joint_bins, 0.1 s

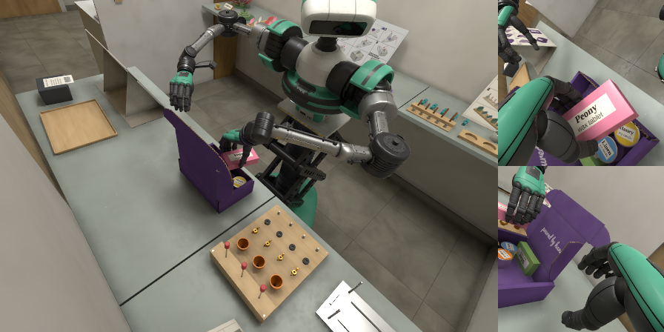R joints 113 90 -113 118 143 -24 -60, 495 -233 1008, 36 42 -83, 56 62 55, 66, tips 15 6 125, 21 87 126, 4 87 125, -12 87 122, -28 90 109. L joints 93 42 -81 96 112 -69 -58, 487 52 976, 14 -1 -99, 27 96 2, 52, tips 15 -13 124, 22 -80 126, 4 -80 125, -12 -80 122, -27 -75 109. Torso joints 238. Base. Camera 903 476 1574, -51 -45 -73, -74 67 11

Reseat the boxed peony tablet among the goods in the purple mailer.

126 125 129 121 139 121 139 177 128 128 128 128 128 128 128 128 128 128 128 128 128 128 128 128 118 126 123 121 137 142 99 128 128 128 128 128 128 128 128 128 128 128 128 128 128 128 128 128 128 128
